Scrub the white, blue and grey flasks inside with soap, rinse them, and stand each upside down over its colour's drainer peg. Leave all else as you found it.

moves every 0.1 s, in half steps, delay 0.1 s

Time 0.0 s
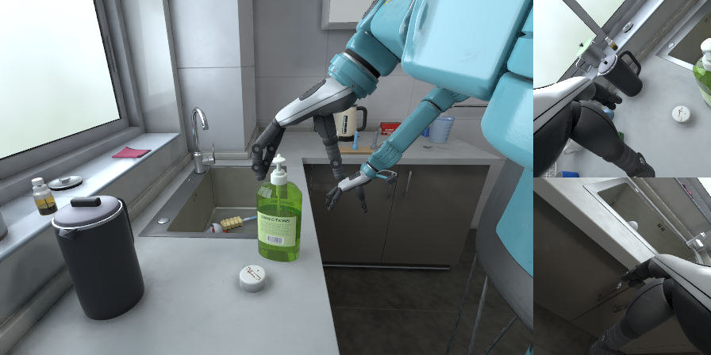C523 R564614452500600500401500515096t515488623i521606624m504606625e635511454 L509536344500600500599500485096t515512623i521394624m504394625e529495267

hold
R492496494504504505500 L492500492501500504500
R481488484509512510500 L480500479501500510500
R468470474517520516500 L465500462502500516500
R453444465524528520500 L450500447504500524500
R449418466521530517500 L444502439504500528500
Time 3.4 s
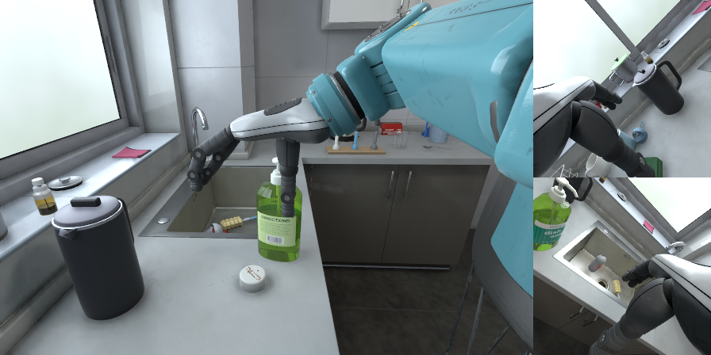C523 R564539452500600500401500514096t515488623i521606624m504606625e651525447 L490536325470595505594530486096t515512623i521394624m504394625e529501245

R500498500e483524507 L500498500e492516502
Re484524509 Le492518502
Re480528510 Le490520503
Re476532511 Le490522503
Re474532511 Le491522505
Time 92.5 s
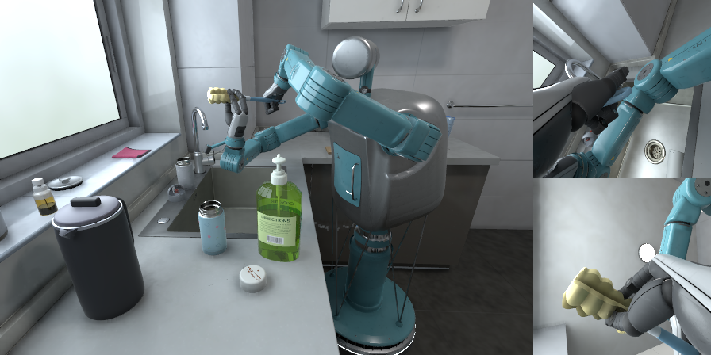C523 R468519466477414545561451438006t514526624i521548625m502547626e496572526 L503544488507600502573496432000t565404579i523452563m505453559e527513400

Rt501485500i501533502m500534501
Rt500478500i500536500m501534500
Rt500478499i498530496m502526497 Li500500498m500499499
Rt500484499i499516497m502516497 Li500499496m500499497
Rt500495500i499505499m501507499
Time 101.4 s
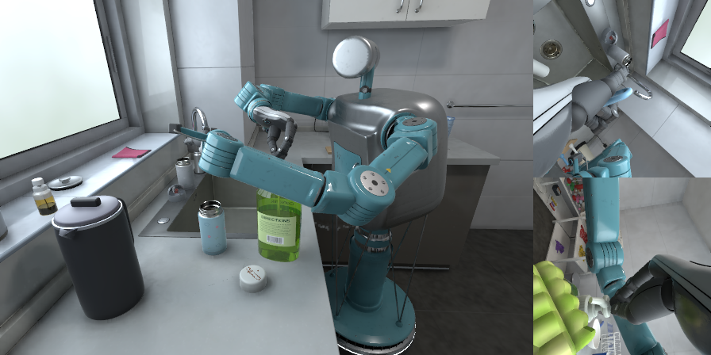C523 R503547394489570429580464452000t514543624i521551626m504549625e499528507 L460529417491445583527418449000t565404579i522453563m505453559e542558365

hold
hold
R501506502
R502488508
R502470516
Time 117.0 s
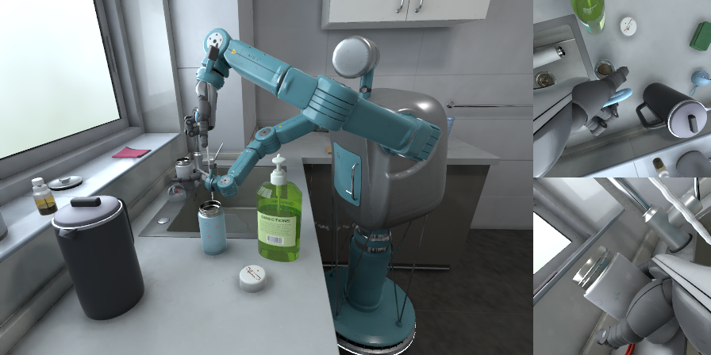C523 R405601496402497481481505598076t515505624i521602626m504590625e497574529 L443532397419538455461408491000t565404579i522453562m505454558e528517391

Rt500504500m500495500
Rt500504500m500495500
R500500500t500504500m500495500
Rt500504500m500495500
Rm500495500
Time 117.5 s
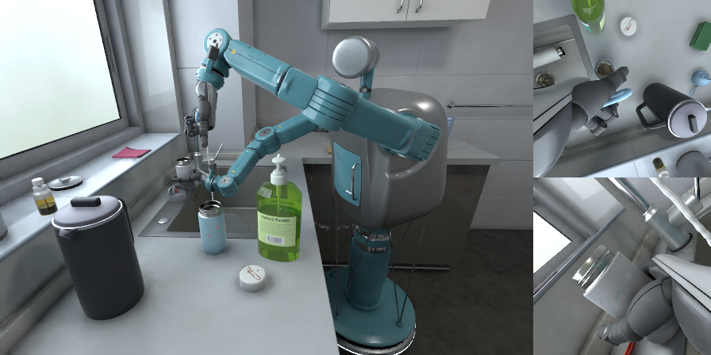C523 R405601496402497481481505598067t515510624i521602625m504582625e497574529 L443532397419538455461408491000t565404579i522453562m505454558e528517391

Rt500503500m500495500
Rt500503500m500495500
Rt500503500m500495500
Rt500503500m500495500
Rm500495500
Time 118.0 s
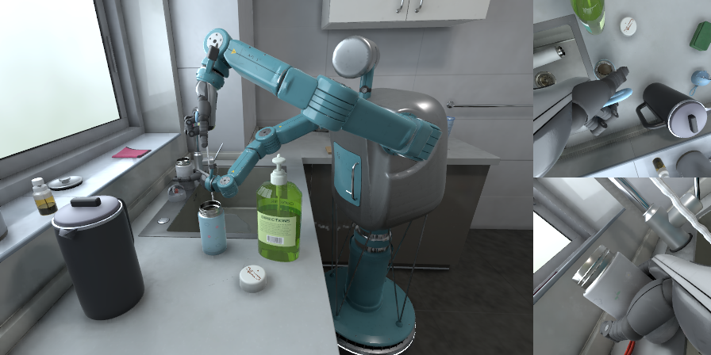C523 R405601496402497481481505598058t515515624i521602625m504574625e497574529 L443532397419538455461408491000t565404579i522453562m505454558e528517391

Rt500503500m500495500
Rm500495500
Rt500498500m500495500
Rm500495500
Rm500495500
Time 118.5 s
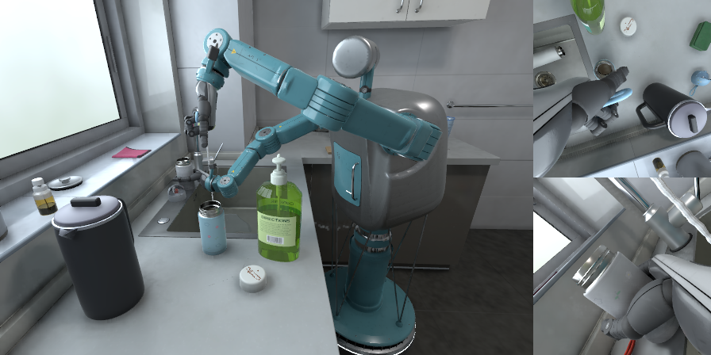C523 R405601496402497481481505598053t515517625i521602625m504567625e497574529 L443532397419538455461408491000t565404579i522453562m505454558e528517391

Rm500495500
Rm500494500
Rt500507499i500497501m500498499
Rt501523496i499486503m500494497
R500496500t503537489i499476503m500490494
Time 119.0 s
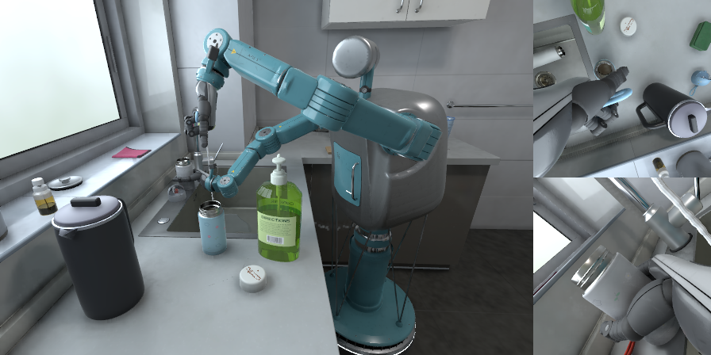C523 R405601496402497481481505598051t515515624i521602626m504560626e497574529 L443532397419538455461408491000t565404579i522453562m505454558e528517391

R500476500t503535488i499476502m500487493
R502454499t503532489i500481500m501484493
R522450496493502496500t502529491i500486500
R547470489487506491500
R572512484482510486500i500492501
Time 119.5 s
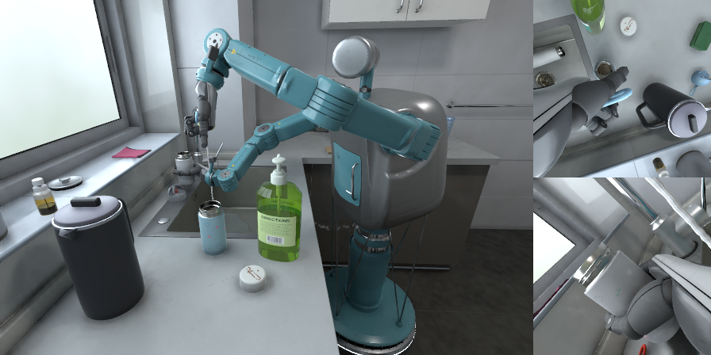C523 R407594496402498482481508598030t517526622i521584628m504559623e495570533 L443532397419538455461408491000t565404579i522453562m505454558e528517391

R590556481476512482500
R591588483474514480500
R580602488474516482500
R565614497477518484500
R551618505477518484500
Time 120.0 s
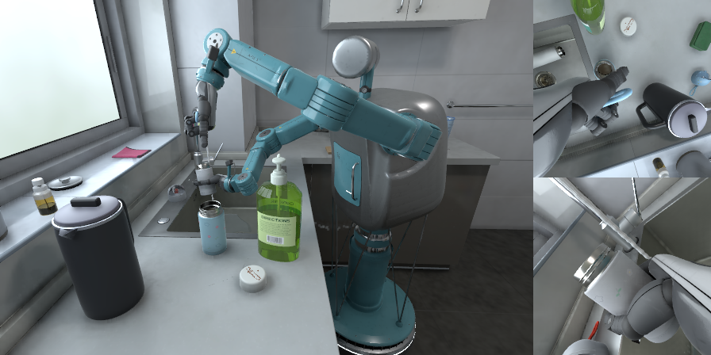C523 R428609493401510491495529595033t516526622i521587628m505560623e498578534 L443532397419538455461408491000t565404579i522453562m505454558e528517391

R531608516480516487500
R514588527485514492500
R494552545492508494500t501529491i499488501m500486495
R478518556
R472500557
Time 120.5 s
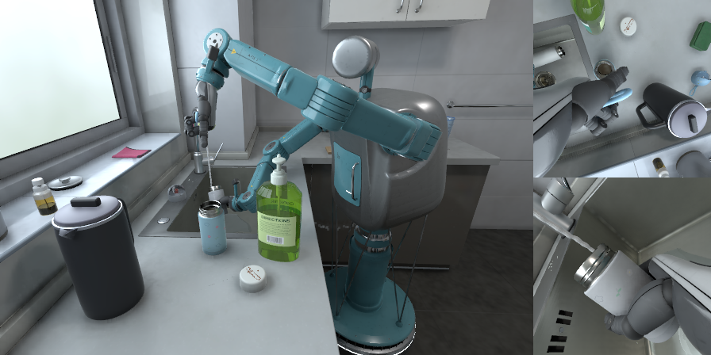C523 R435634499402519502510543589033t516526622i521588628m504560624e505589532 L443532397419538455461408491000t565404579i522453562m505454558e528517391

R476498548
R485498529
hold
hold
hold
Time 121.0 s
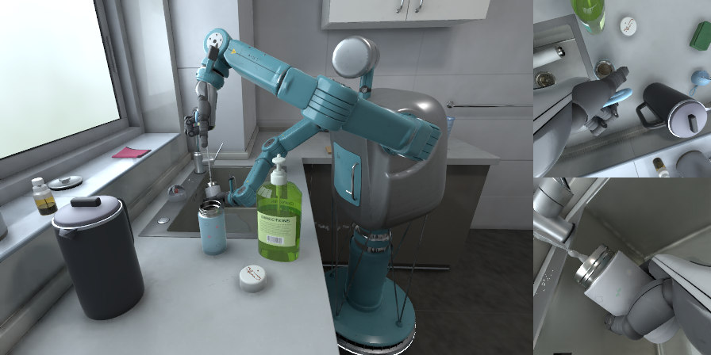C523 R430634509402520502511544589034t516526622i520589628m504559624e504588540 L443532397419538455461408491000t565404579i522453562m505454558e528517391

Rt500528491
hold
hold
R511500480 L501498502498502501500
R521500457 L500496506495504504500
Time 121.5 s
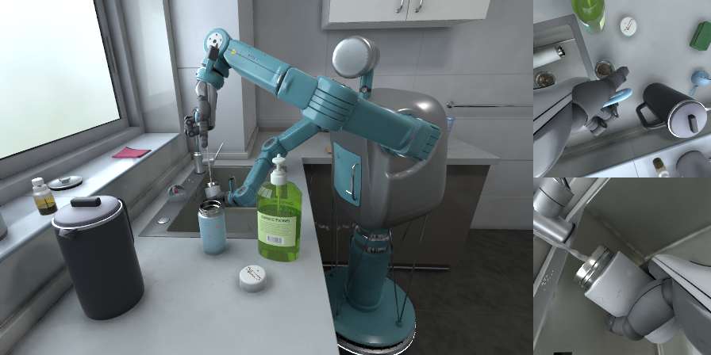C523 R430634509402520502511544589033t515525622i520588628m504559624e504588540 L443532397419538455461408491000t565404579i522453562m505454558e528517391

R531496438 L500494506493506504500
R532490429499494498500 L502494508491508505500
R524470429496474495500i501488501m501487496 L501492510489510505500e507492494
R515452436494454493500e477470544 L501490512487510506500e507490494
R513450449495442497500 L500486515483512507500i500499498m500499498
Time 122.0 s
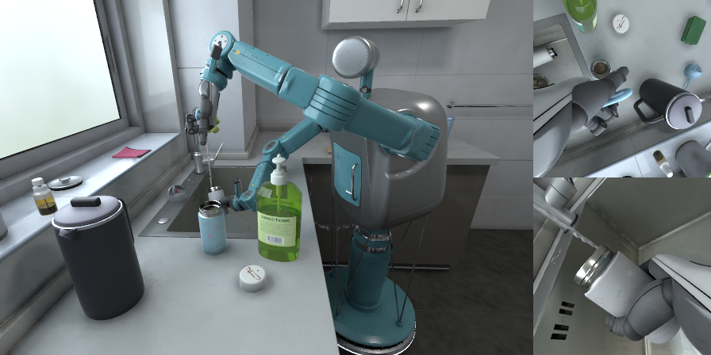C523 R436632492402521494504544590034t514525622i521588628m504559624e504588533 L443531399415532458464407501000t565404579i522453562m505454558e529516389

R517456456494438502500 L500486515481514507500
R521464463494436502500 L500488515481516507500
R522464467495436504500 L500486516482516509500
R527466470495436504500 L500484516482516509500
R531468471495434504500 L502484516482516509500i501499494m501497495
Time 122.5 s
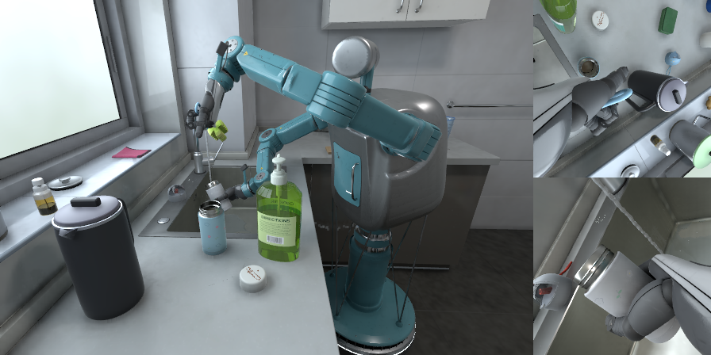C523 R442621479420519443457548576034t514525622i522588628m504560625e500579551 L443527404408519465472406520000t565404579i522453563m505454558e531515387

R533466470495434505500 L500486516480516510500
R534464472495434505500 L500486516480516510500
R536464472499434502500 L500486515482514509500
R538462473501434502500t503528492i499489500e499442542 L502484514482514509500
R538460473500436500500e490426525 L502486516480516510500m500497495
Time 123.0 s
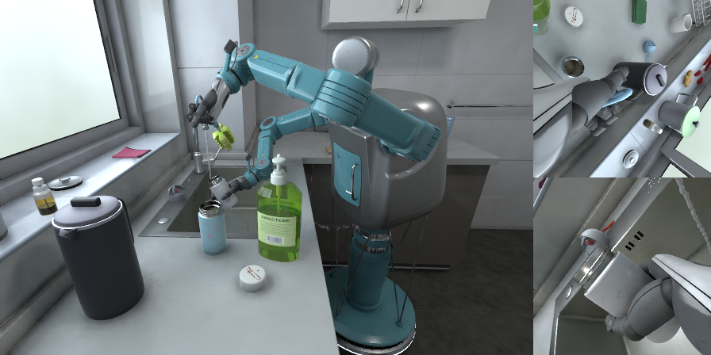C523 R452612469465514408421548538034t514525622i522588628m504560625e501569568 L443522408403506476485410540000t565404579i523454562m505454558e533514385

R541458474502436499500e489424513 L500486516480516510500i500499497m500499498
R541456474504434499500e488428503 L500486515482516509500
R541456476506434498500 L501486512484514509500i500498495m501497495
R543454476510436497500 L501488512485512506500
R545450475512436499500 L501490512487510506500i500499497m501499498
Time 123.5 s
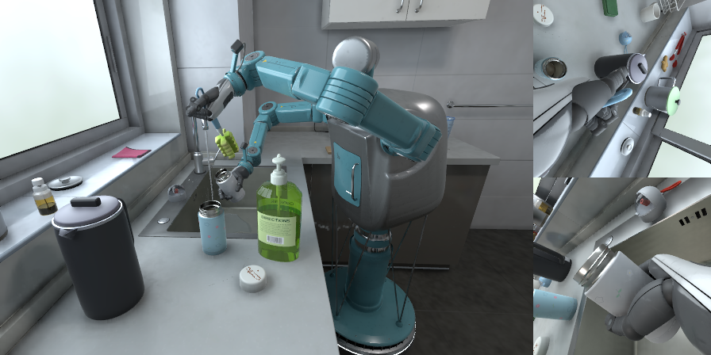C523 R465601462522516404413548488032t515525622i521584628m504560625e499552571 L443518413401494490499417556000t565404579i523454562m505454558e535513382

R544450478512440499500 L501492510489510505500
R542454478512446499500e487468466 L500494506489508505500i501499496m500498496
R533462483512458499500 L501494504491506505500
R522472490510470499500 L501496504495504504500
R513486494504484501500
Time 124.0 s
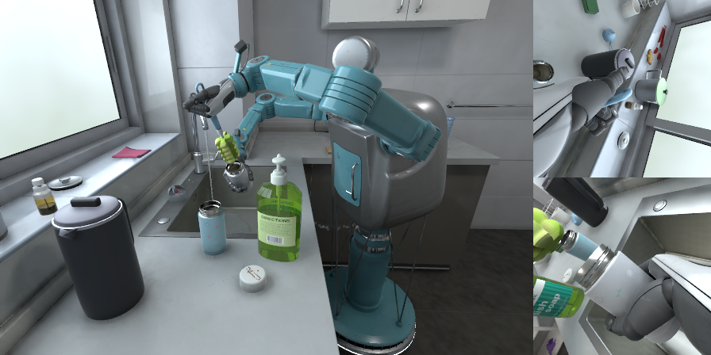C523 R478590457565524428429553453032t515525622i521584628m504560625e495542564 L443516415401489499508424565000t565404579i523454562m505454558e536512381

R504494499 L499498502500502500500i500499496
L501498502
hold
hold
hold
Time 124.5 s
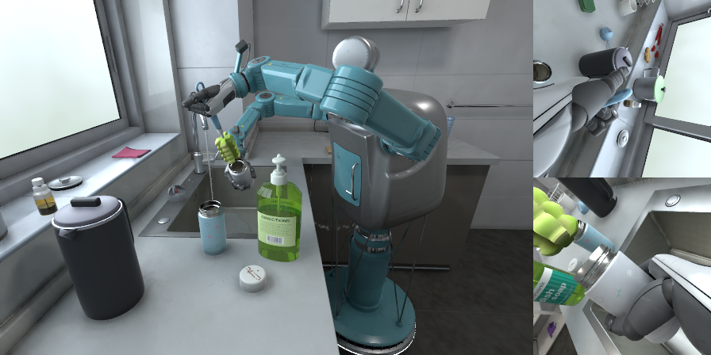C523 R480588456570526433432553449032t515525622i521584628m504560625e495541562 L443515416401488501509425565000t565404579i523454562m504454558e536513381

hold
hold
Rt501527493
hold
hold
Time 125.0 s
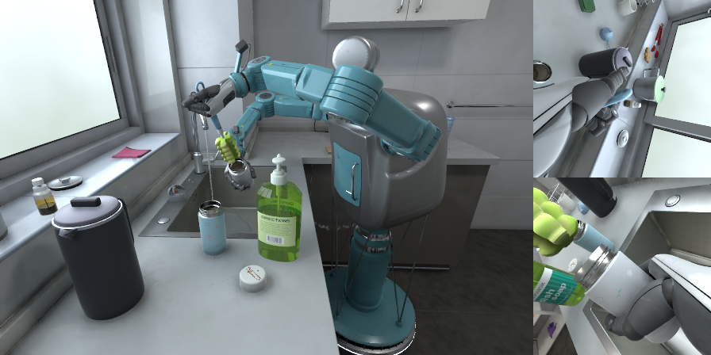C523 R480588456570525433432553449032t515525622i521584628m504560625e495541562 L443515416401488501509425565000t565404579i523454562m504454558e536513381

L504510499502500499500
L506520500504498499500
L508526506504498499500
L506526515
L505528519
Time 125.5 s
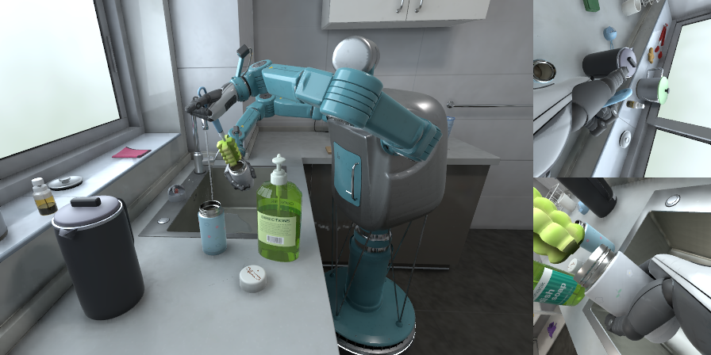C523 R480588456570525433432553449032t515525622i521584628m504560625e495541562 L444519416401489500508423564000t565404579i523454562m504454558e536514380

L506532523
L507540527
L509548533
L512560542i500499498m501499498
L514568550e475518530
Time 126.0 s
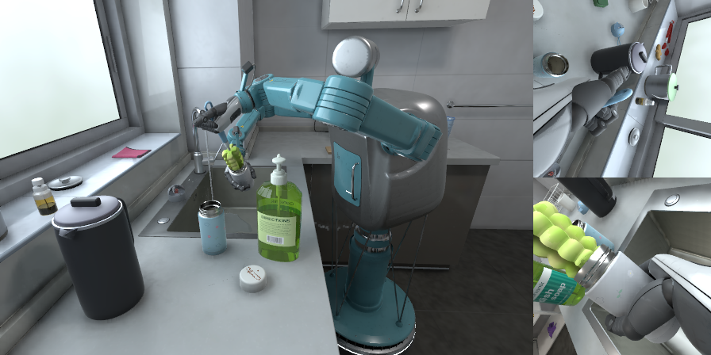C523 R480589456570525433432553449032t514525622i521584628m504560625e495541562 L446528423401489500508423564000t565404579i523454562m504454558e533517383

L515574554i500499497
R499496498502498501500 L515576554
L515558539502498506500i501498494m500497494
R499498498501502504500 L512534520503490503500
R499502498503514512500 L505524495502470483500
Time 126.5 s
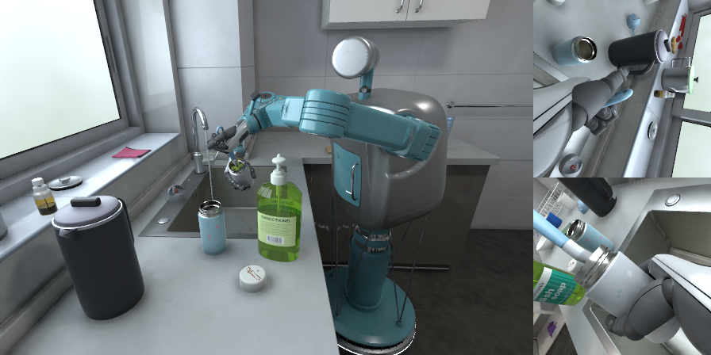C523 R480588456570526434432554449032t514525622i521584628m504560625e495541562 L449546435401488500509423564000t565404579i523454563m505454558e526523390

R497500497505524517500 L499526482498454463500
R499498496504518513500t503528492 L495518489497468466500i500498495
R501496498501504504500 L494506502496494485500
R501496498500488492500 L494492516499526513500
R502496501498474484500 L498480530502550537500
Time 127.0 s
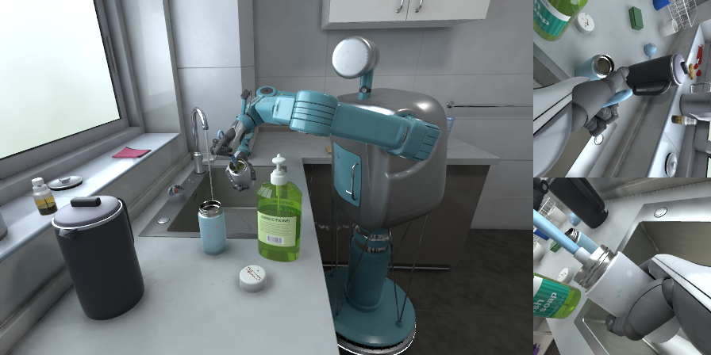C523 R479589456559532426423548459032t514525622i520584628m504560625e496535563 L449551432403507478480426564000t565404579i523454562m504455557e522524400

R503494503494468479500 L507474531506560550500
R503494503494468479500 L516476527510558551500
R502494501496478487500 L516486514512536536500
R502496499499494496500 L510498497512508513500
R499498498503512510500 L496512485506476484500
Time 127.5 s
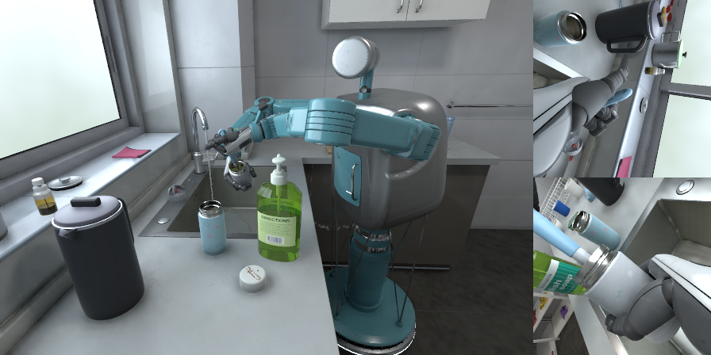C523 R480588457578519441442557442032t514525622i520584628m504560625e494546559 L451545440406473519533426558000t565404579i523454562m504455557e529526384

R497500497505524519500 L489522476499452459500
R496500495506530523500e509446518 L489524476491440446500
R497500497506530523500 L495522481486442448500
R498500499504520515500 L500510494485464469500
R498498499501506504500 L504498505490490492500
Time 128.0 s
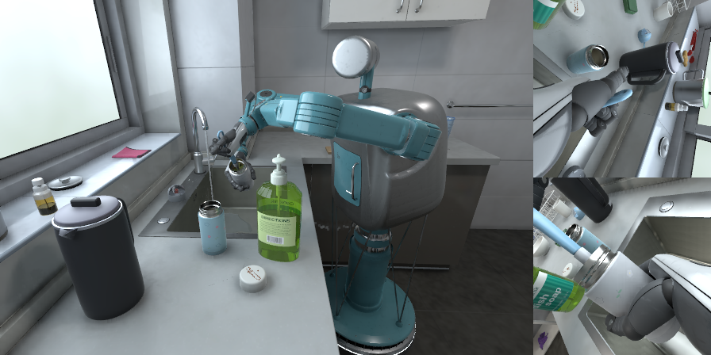C523 R479589456562531428425550456032t514525622i520584628m504560625e495537563 L449550433401503484487425565000t565404579i523454562m504455557e523524398

R499496498500488492500 L504486513498520521500
R502496501497474482500 L506478521508544543500
R503496503496468478500 L510478520516558552500
R505494503494468479500 L512484520520560549500
R504494501496478487500 L507494511518540528500
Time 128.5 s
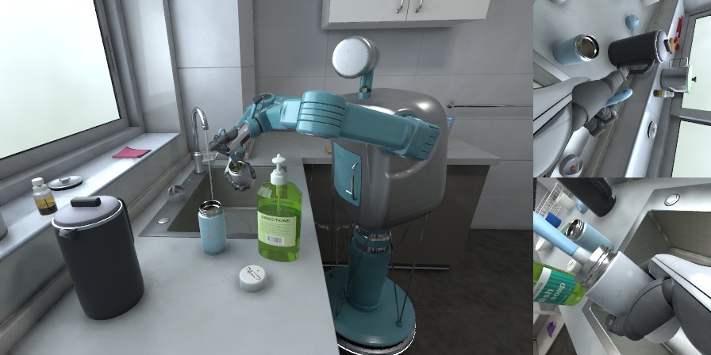C523 R480589456570526433432554450032t514525622i520584628m504560625e495543562 L450547437401487499509425566000t565404579i523454562m504455557e526524390

R502496501499492496500 L499502502511514503500
R500498500503510510500 L490512494497482476500
R497500497505524519500 L486520485486456458500
R495500497506532523500e507448517 L493518483480440451500
R495500497506530521500 L502514483478436456500
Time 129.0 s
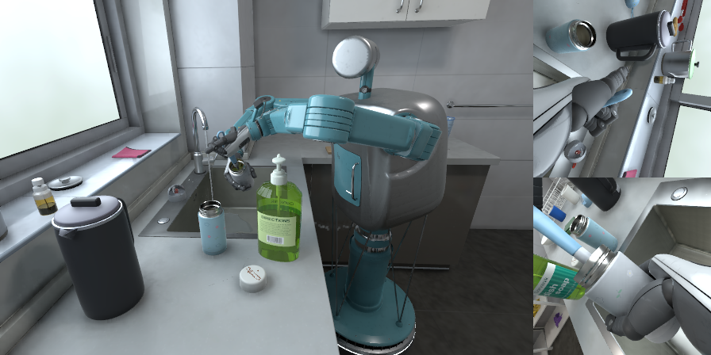C523 R480589457575523437437556446032t514525622i520584628m504560625e495543562 L449547437402482511521422558000t565404579i523454562m504455557e527524388

R498498499504520515500 L509506489485456477500
R499498498502506506500 L512496497496482501500
R501496498498488492500 L507490504509516525500
R502496501497472482500 L501486512517544541500
R503496503496466478500 L501486518521562546500
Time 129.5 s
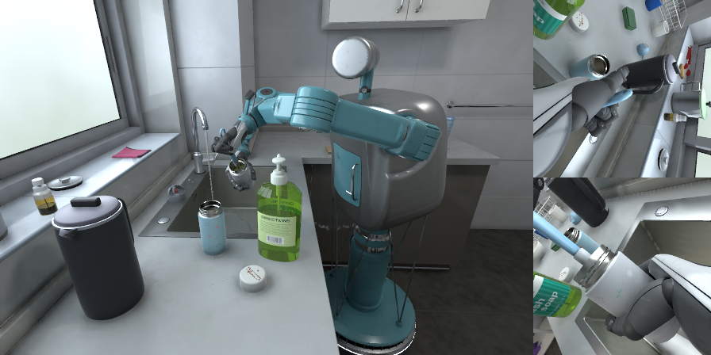C523 R479589456562531428425550456032t514525622i520584628m504560625e495538563 L450549434402498483490427567000t565404579i523454562m504455556e523522399

R505494503494468479500e490538470 L502488522519564540500
R504494501496478487500t504528493i500492501m501487496 L501492520510546522500
R502496499499492496500 L497500513500518500500
R499500498502510508500 L494508500488480480500
R495500497505526519500 L492512488480448466500
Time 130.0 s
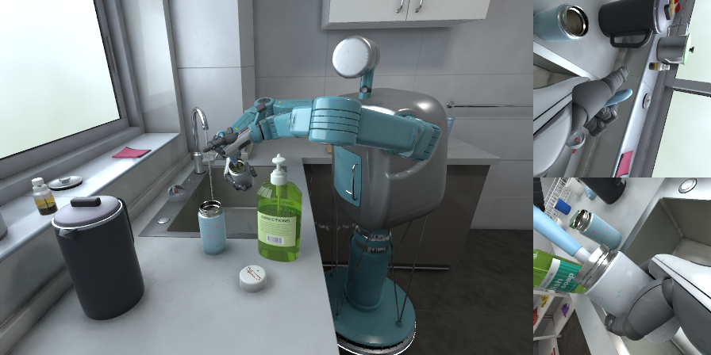C523 R481588457579519442443558441034t515524622i521586628m504560625e494546559 L450545439406473522535422553000t565404579i523454562m504455557e530525382

R495500497506532523500 L503512481479432462500
R495500497506530523500 L512512474484430465500
R498500499504520515500 L513510478497452480500
R499498498502506506500 L507506488507482496500
R502496499500488492500 L499498502515520517500
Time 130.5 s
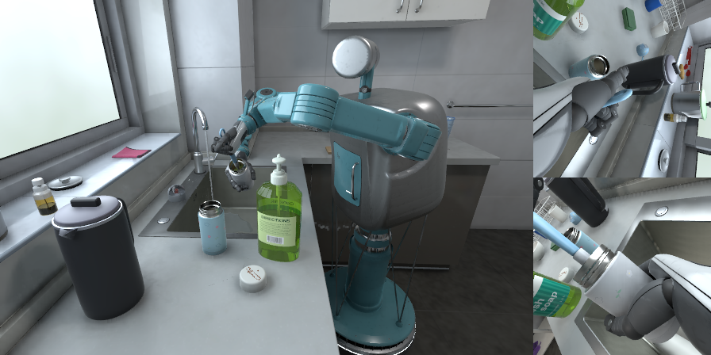C523 R479589456559532426423549459035t515524623i521587628m504560625e496536564 L450549433403502477483428567000t565404579i523454562m504455556e523521402

R502496501497472482500 L493492519519550532500e527498424
R505496503494466479500 L493486529517566539500
R505494503494468479500 L498484532511566539500
R502494501496478487500 L504490522505542526500
R502496499498490494500 L505496509503516510500
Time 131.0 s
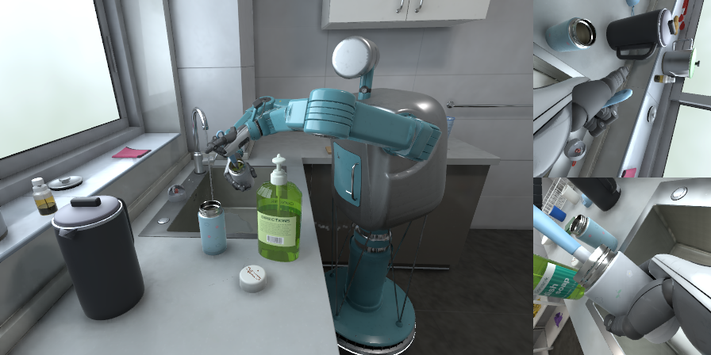C523 R480588457577521439440557444035t515524623i521587628m504560625e494546561 L449546439404478517528421555000t565404579i523454562m504455557e529523385

hold
hold
L500502500
hold
hold
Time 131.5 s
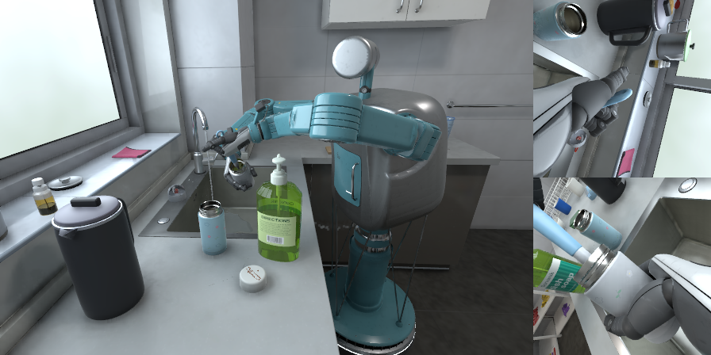C523 R481588457579518442444558441035t515524623i521587628m504560625e494548559 L450545440407474524535422552000t565404579i523454562m504455557e530524382

hold
L501498504496498501500
R498498501501502502500 L502496501492494500500
R498498499503512510500e503478512 L501494481493468489500
R497500497505524519500 L500494456497438474500
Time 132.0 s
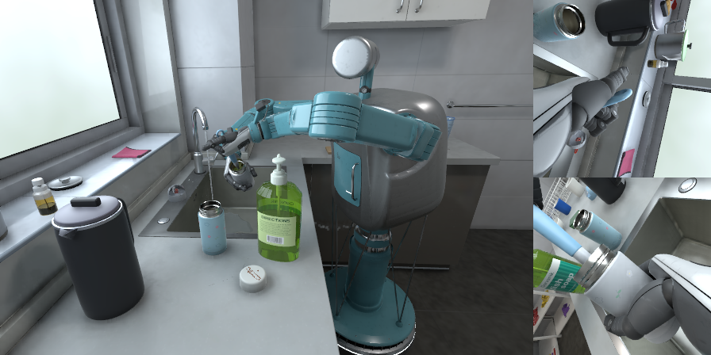C523 R481588457579518441443558441035t515524623i521587628m504560625e494547560 L450545441406475524535424555000t565404579i523454562m504455557e530523383

R497502497506532523500t502529491i500490500m500487495 L497488443497428459500
R495502497506530521500 L492482440495436452500
R498502499504518513500 L488476456496462462500
L488476480497494482500
R502504501500488492500 L493482512499528513500
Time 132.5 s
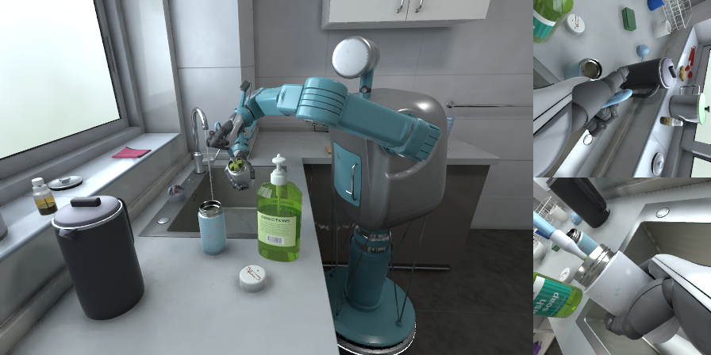C523 R479589455560532427423548459032t517525622i521584628m503560625e496537564 L448543426403505477481425564000t565404579i522454562m504455556e526518397

R505500503497474482500t500527493i500492501 L502492539502552537500
R505498505494468477500e491554482 L514506552505562548500
R504494505492468477500 L522518556509560549500
R502494501494480487500 L521524540513536532500
R500496500499494496500t501529492m501488496 L513526517513508511500
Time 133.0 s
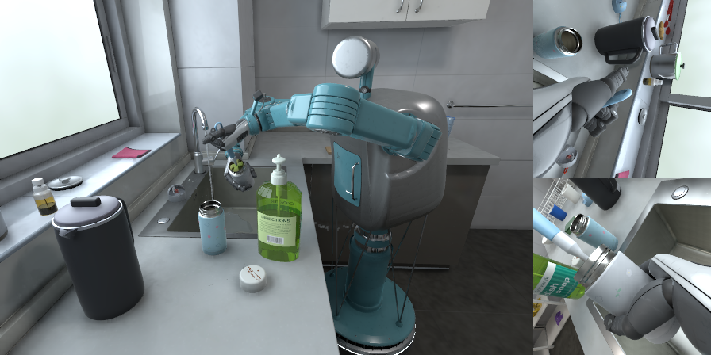C523 R480588457577520440441557443034t516524623i520587628m503560625e494546560 L449541437405475517530426560000t565404579i522454562m504455556e530521384

R499498498505512509500 L499518488505476482500
R497500497505526519500 L487510466499452459500i500499497m501498498
R496500495506532523500 L485494452491440446500
R495504497506532523500 L487480452485442446500i501498495m501496496
R498502499504520515500 L492472465487462466500
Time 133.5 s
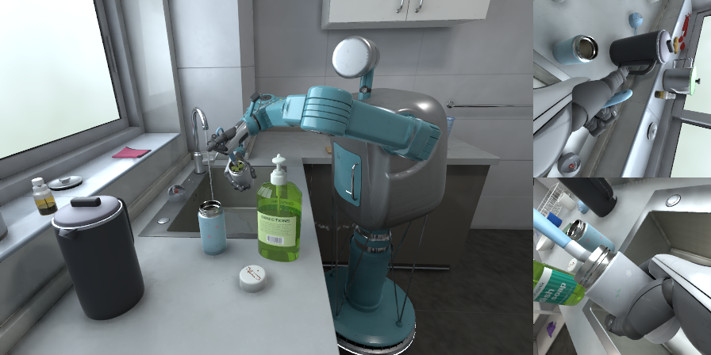C523 R479589456567528432430552452034t515524623i520587628m503560625e495542563 L448545432400493494501422563000t565404579i522454562m504455557e527520392

R501502502501506504500 L498470484490490492500
R503502503500488492500 L502478508498522521500
R503500503497474482500 L508490529507546542500
R504498505494468477500e491554482 L514510544516560550500i500498495
R505494503492470477500 L518526549521562546500
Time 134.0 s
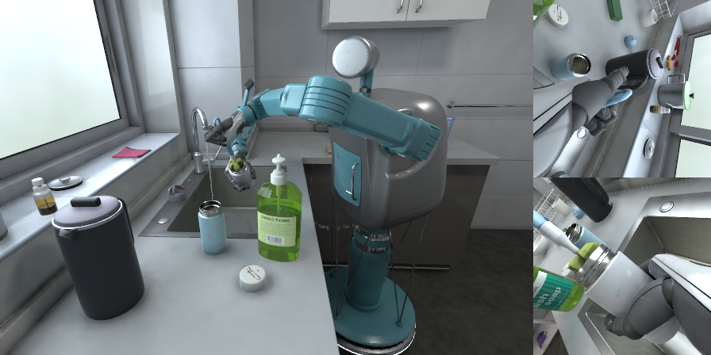C523 R480589456568528432430553452034t515524623i520587628m503560625e495542563 L448539430401490494503426567000t565404579i523454561m505455557e528518392

R504494501494480487500 L514532538518542526500
R502496499499494498500 L506532521511514503500
R499500498503512510500 L499522502499476482500
R495500497505526519500 L498520486489446466500
R495500495506532523500 L500522477489436453500
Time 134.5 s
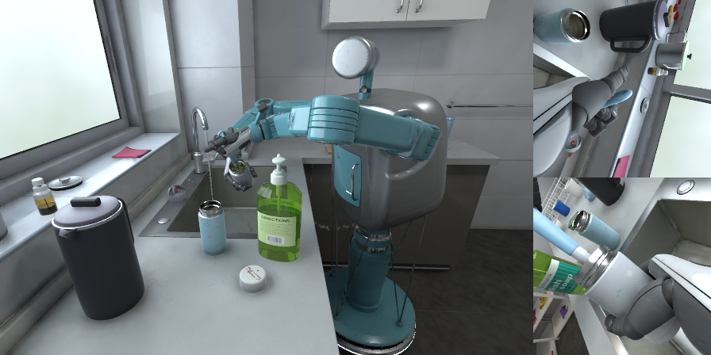C523 R481588457578519441442557442034t514524623i520587628m503560625e494547561 L450545438406472518533422554000t565404579i522454561m505455556e529524385

R496498495506530523500 L499526475494440450500
R499498496504520515500 L497520488496462462500
R499498498501506504500 L495508505495492483500
R500498500498488492500 L495494520499526513500
R501496502498474484500 L500482529504550536500
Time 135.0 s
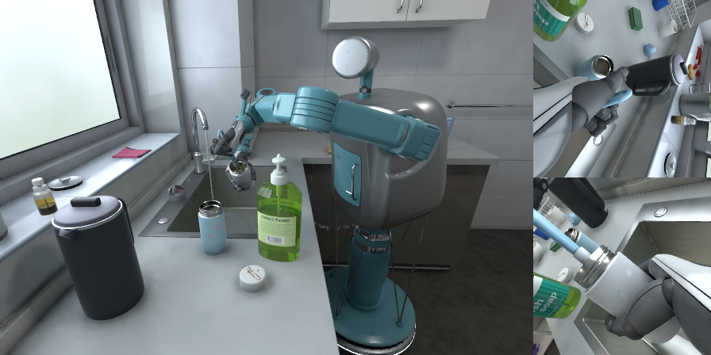C523 R479589456560532427423549459034t514524623i520587628m503560625e496538564 L449551432402507479481426565000t565404579i522455561m504455557e523522400

R503494503496468478500e490548478 L508476531507560550500
R503492503494468479500 L516476529510558551500
R502494501494478487500 L516488514511536534500
R501496502499494496500 L510500497511508511500
R500498500502512508500 L498514484506476484500
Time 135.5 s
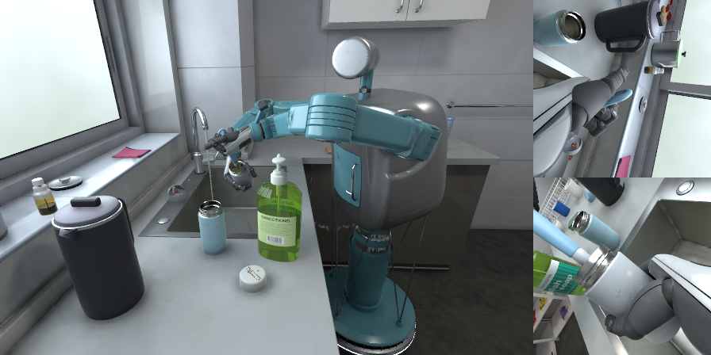C523 R480588457579519441443557441034t514524623i520587628m503560625e494549560 L451544440407471521536426557000t565404579i522454561m505455556e529524384

R497500497505524519500 L489524476499450459500
R496500495506530523500 L489526476491440446500
R495500497506530523500 L495524483485442446500
R498500499504520515500 L500512494485462467500
R498498499501506504500 L504498507490488492500
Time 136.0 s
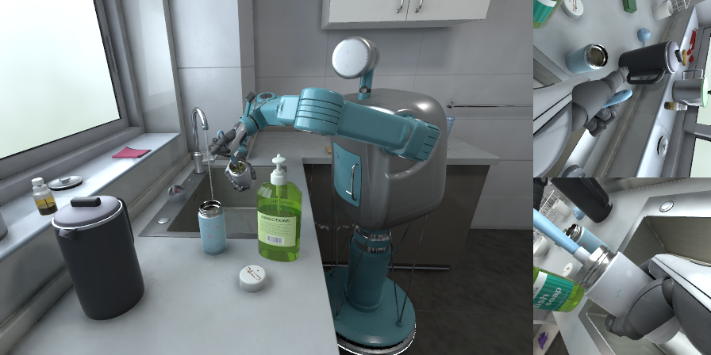C523 R479589456562531428425550456034t514524623i520587628m503560625e496540564 L449550433401502484488425565000t565404579i522455561m504455556e524522398

R500498500500488492500 L506488515498520521500
R502496501497474482500e492544488 L506482521508544543500
R503494503494468479500 L510480522516558552500
R505492503494468479500 L512484520519558547500
R504494501496478487500 L507494511518540526500
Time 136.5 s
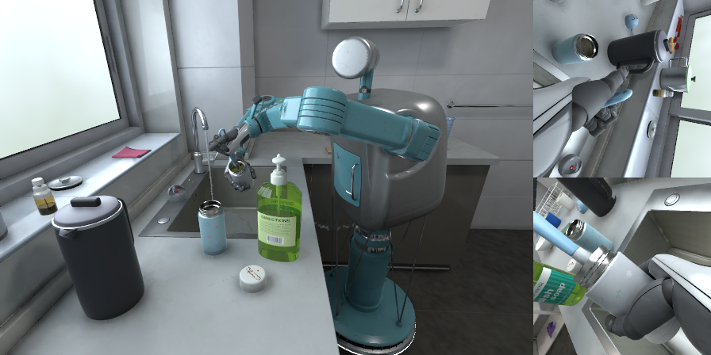C523 R480589457572524435435555448034t514524623i520587628m503560625e495546563 L450546437402482505517425564000t565404579i522455561m505455556e526522391

R502496499499492496500 L499504502511514503500
R499498498503510510500 L490514494497482476500
R497500497505524519500 L488522487486454456500
R497500497506532523500 L493520483480440451500
R497502497506530523500 L503516482478438456500
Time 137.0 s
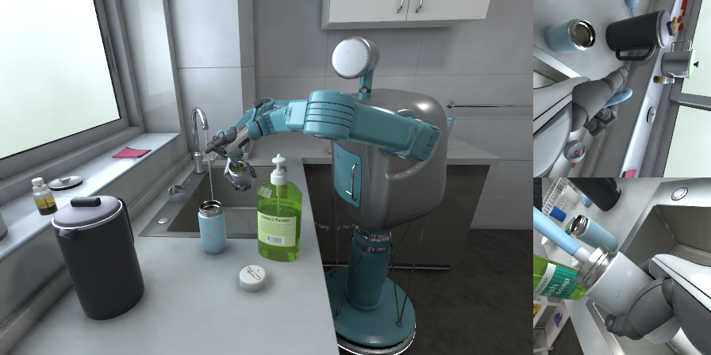C523 R480589456572524435435555447034t514524623i520587628m503560625e495546563 L449547437401486507515422561000t565404579i522455561m504455556e527522389

R497500497504520515500 L509506489485456477500
R498498499501506504500 L512498497496480499500
R500496500500488492500 L507492504508516523500
R502496501497474482500 L504488513517546541500
R505494503494466479500e492550479 L501486520523562546500
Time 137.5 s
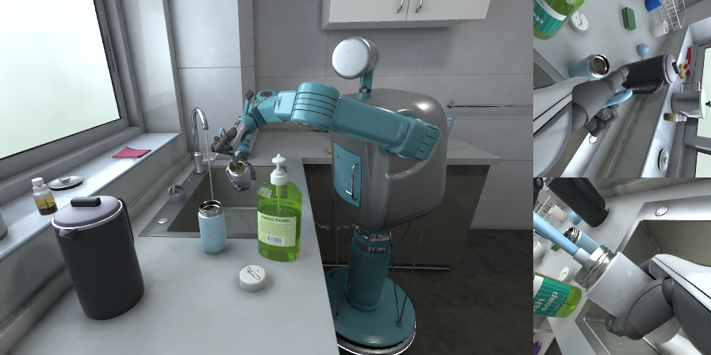C523 R479589456562531428425550457034t514524623i520587628m503560625e496540564 L450549434401498483490427567000t565404579i522455561m504455556e524520400

R505494503494466479500 L502488522521562540500
R504494501496478487500 L505492517513540525500
L504500507505516509500
hold
hold
